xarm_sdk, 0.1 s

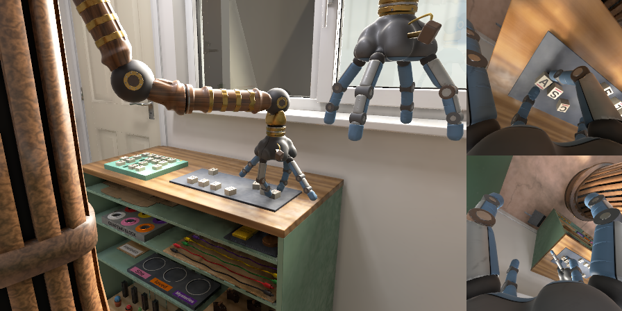R 416 -417 319, 0 0 -100, 0 100 0, 195, tips 0 -110 179, 109 0 179, 0 109 179, -109 0 179. L 583 -30 36, 0 0 -100, -100 0 0, 36, tips 0 28 179, 144 0 159, 0 -28 179, -146 0 157. Base. Camera -180 -648 419, 66 70 -26, 73 -69 -1
right.set_servo_cartesian([415.8, -417.4, 319.4, 179.9, -0.1, 179.9])
right.set_gripper_position(850)
right.move_thumb(0.0, -109.6, 178.9)
right.move_index(109.4, 0.0, 179.0)
right.move_middle(0.0, 109.4, 179.0)
right.move_ring(-109.4, 0.0, 179.0)
left.set_servo_cartesian([582.7, -30.2, 36.4, 179.9, 0.0, -89.7])
left.set_gripper_position(158)
left.move_thumb(0.0, 28.1, 179.1)
left.move_index(144.5, 0.0, 159.0)
left.move_middle(-0.1, -28.0, 179.0)
left.move_ring(-146.4, 0.0, 157.1)
base.move(0.0, 0.0, 0.0)

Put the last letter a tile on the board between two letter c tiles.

right.set_servo_cartesian([415.7, -417.3, 319.5, 180.0, -0.2, 180.0])
left.set_servo_cartesian([583.8, -31.1, 33.6, 180.0, -0.1, -89.8])
left.set_gripper_position(121)
left.move_thumb(0.0, 22.1, 179.2)
left.move_index(146.4, 0.0, 157.6)
left.move_middle(-0.2, -23.0, 178.9)
left.move_ring(-146.8, 0.0, 157.4)
base.move(-0.1, -0.1, 0.0)
